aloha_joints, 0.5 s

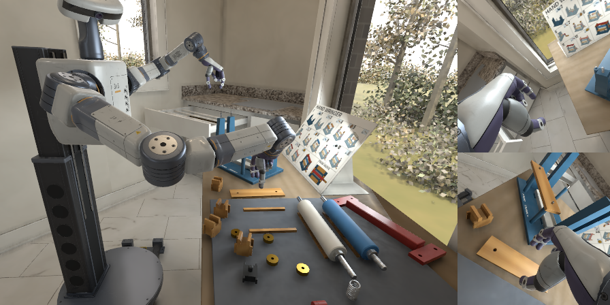R joints 67 32 -59 66 99 -83 -68, 617 -160 889, 0 0 -100, -8 100 0, 63, tips 15 8 124, 24 86 126, 6 86 125, -10 40 66, -22 39 60. L joints 125 76 -93 119 83 -91 53, 470 350 1150, 0 0 -100, -98 -20 0, 25, tips 15 -19 124, 15 -75 125, 6 -43 74, -10 -41 66, -22 -39 60. Torso joints 660. Base. Camera 449 -893 1258, 8 93 -35, 100 -7 4
[2.178, 1.323, -1.623, 2.083, 1.440, -1.589, 0.931, 0.26, 0.015, -0.019, 0.124, 0.015, -0.075, 0.125, 0.006, -0.043, 0.074, -0.010, -0.041, 0.066, -0.022, -0.039, 0.060, 1.166, 0.560, -1.037, 1.146, 1.729, -1.442, -1.187, 0.66, 0.015, 0.008, 0.124, 0.024, 0.086, 0.126, 0.006, 0.086, 0.125, -0.010, 0.040, 0.066, -0.022, 0.039, 0.060, 0.660, 0.000, 0.000, 0.000]

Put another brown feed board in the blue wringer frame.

[2.179, 1.324, -1.622, 2.084, 1.440, -1.589, 0.931, 0.26, 0.015, -0.019, 0.124, 0.016, -0.075, 0.125, 0.006, -0.043, 0.075, -0.010, -0.041, 0.066, -0.021, -0.039, 0.060, 1.106, 0.540, -1.041, 1.102, 1.703, -1.391, -1.241, 0.66, 0.015, 0.007, 0.124, 0.024, 0.086, 0.126, 0.006, 0.087, 0.125, -0.010, 0.040, 0.065, -0.021, 0.039, 0.059, 0.660, 0.000, 0.000, 0.000]
